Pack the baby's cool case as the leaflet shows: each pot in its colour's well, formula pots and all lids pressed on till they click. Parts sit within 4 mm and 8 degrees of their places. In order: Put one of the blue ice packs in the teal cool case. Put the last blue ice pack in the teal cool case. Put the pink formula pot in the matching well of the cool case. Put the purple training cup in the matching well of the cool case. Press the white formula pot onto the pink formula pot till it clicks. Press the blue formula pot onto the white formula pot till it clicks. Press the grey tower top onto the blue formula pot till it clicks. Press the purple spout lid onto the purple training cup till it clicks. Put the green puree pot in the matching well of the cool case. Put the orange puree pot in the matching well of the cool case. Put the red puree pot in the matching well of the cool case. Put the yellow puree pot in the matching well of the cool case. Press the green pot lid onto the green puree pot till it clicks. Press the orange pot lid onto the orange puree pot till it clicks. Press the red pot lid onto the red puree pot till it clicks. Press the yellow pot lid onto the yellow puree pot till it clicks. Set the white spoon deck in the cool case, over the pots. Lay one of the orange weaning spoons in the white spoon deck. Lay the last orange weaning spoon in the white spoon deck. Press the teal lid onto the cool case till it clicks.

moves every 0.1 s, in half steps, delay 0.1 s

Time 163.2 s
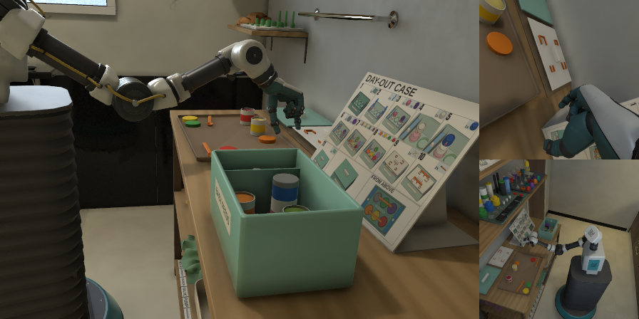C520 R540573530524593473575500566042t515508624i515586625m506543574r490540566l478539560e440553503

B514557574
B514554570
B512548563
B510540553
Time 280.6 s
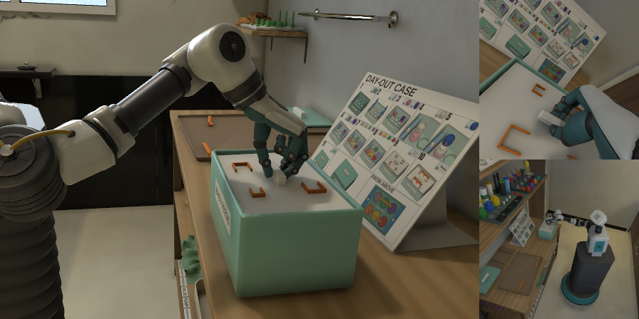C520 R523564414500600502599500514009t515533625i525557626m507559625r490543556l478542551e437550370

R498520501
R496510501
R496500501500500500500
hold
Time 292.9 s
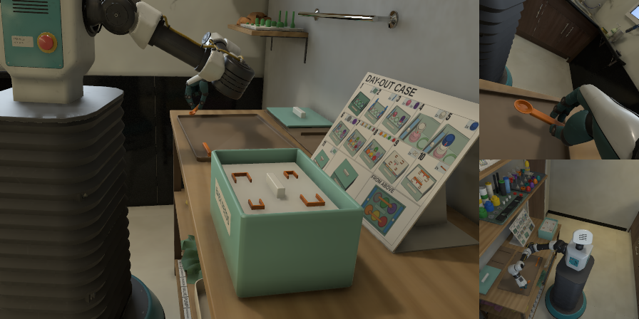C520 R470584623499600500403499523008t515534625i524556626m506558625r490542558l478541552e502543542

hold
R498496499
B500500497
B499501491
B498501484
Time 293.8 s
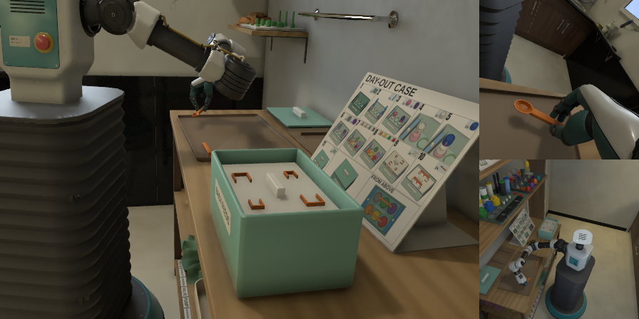C520 R476584616498600501405498530008t515534625i524556626m506558625r490542558l478541552e502542532

B495503451
B494504445
B493504439
B493505434
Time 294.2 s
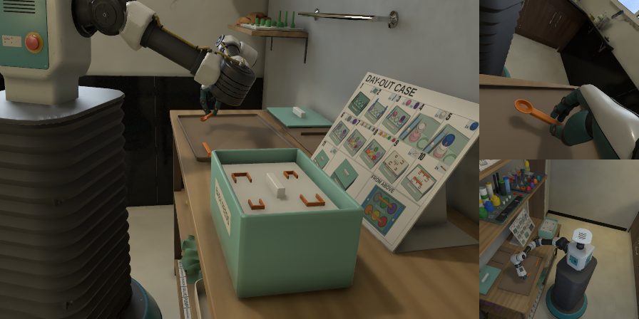C520 R486584600498600501410498543008t515534625i524556626m507558625r490542558l478541552e501542514

B493505429
B492505426
B492506422
B491506420
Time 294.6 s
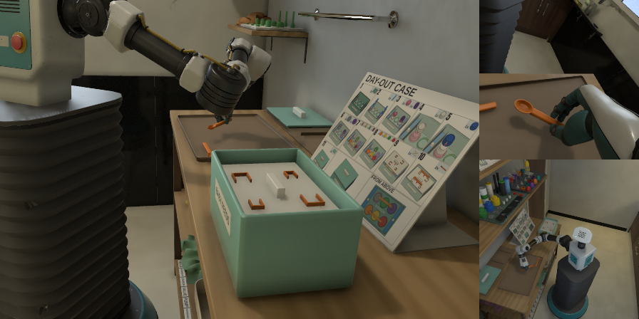C520 R497584574499600501420498560008t515534625i524556626m507558625r490542558l478541552e494543487

B491506417
B491506416
B491506414
B491506414
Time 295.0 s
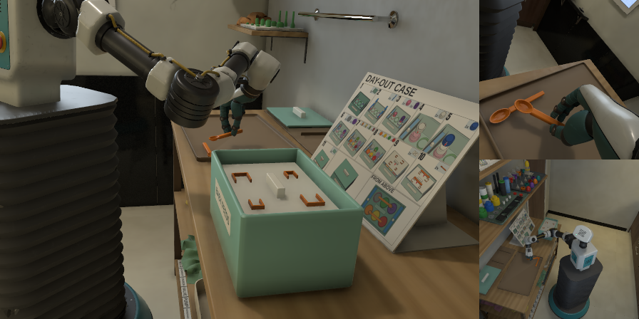C520 R503584542499600502437498578008t515534625i524556626m507558625r490542558l478541552e478543458

B491507412
B491507414
B491506414
B491506416
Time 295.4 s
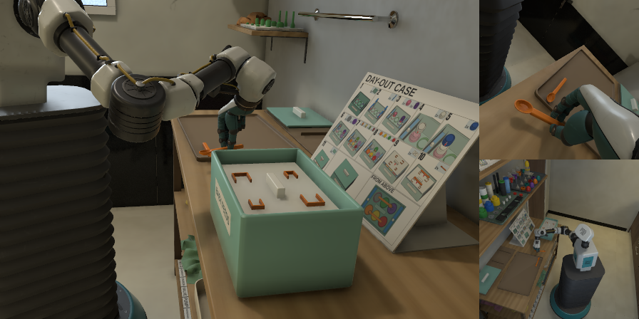C520 R500584507499600502459498591008t515534625i524556626m507558625r490542558l478541552e455543432

B491506416
B491506419
B492505424
B493505428
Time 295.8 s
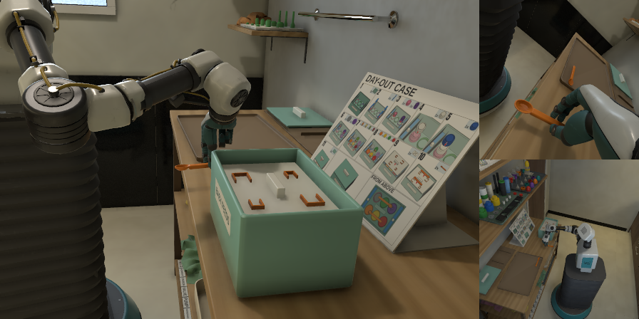C520 R490584476500600502483498598008t515534625i524556626m507558625r490542558l478541552e428543414

B493505431
B493505435
B493504441
B494504446
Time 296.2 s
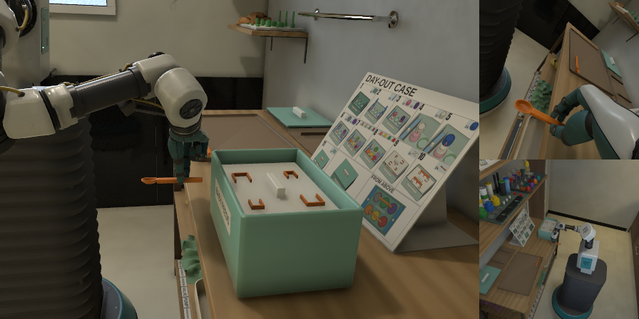C520 R475584453500600502503498600008t515534625i524556626m507558625r490542558l478541552e402543404

B495503452
B496503458
B496502465
B497502471
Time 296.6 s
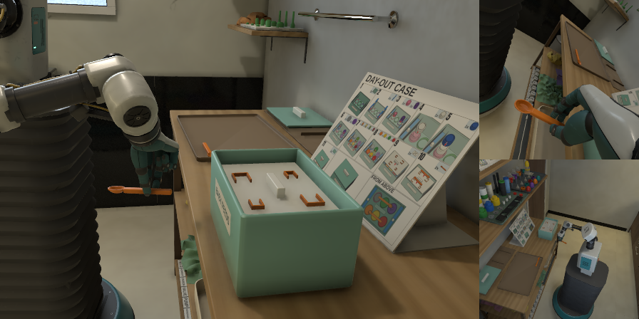C520 R462584438501600502517498598008t515534625i524556626m507558625r490542558l478541552e383542401

B498501478
B498501485
B499501492
hold
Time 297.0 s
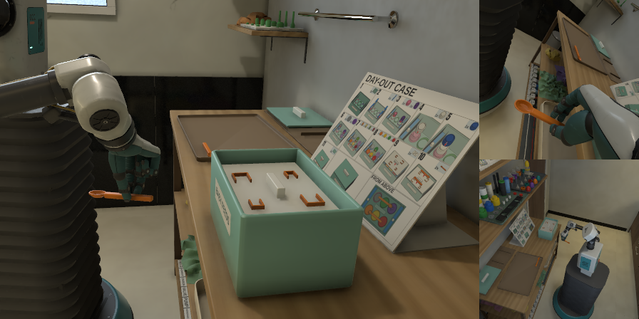C520 R455584431501600502524498597008t515534625i524556626m507558625r490542558l478541552e373542400

hold
hold
hold
hold
